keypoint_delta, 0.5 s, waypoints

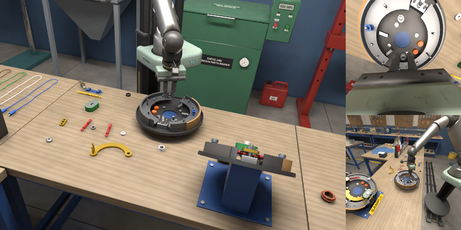R 25 590 1019, 0 100 0, -97 0 -25, 20. Base. Camera 1507, 4 56 83, 100 -7 0

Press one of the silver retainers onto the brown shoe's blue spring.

R591500451482501495520501505 B500500500
